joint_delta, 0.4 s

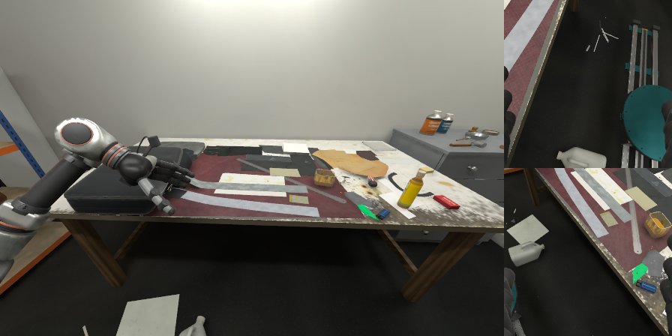R joints 2 80 48 96 -54 96 -132, 391 -464 1078, 50 68 -53, 85 -51 14, 126, tips 0 -75 145, 23 74 147, 0 74 147, -23 74 147. L joints 59 54 -33 101 -66 89 -125, 496 216 925, 4 -76 -65, -99 -13 10, 126, tips 0 76 145, 23 -74 147, 0 -74 147, -23 -74 147. Torso joints 447. Base. Camera 141 4 1204, 87 3 -49, 4 -100 0

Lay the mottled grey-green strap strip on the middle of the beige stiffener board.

R501507498495505499500500 L507497500497501504504500 T487 B500500500
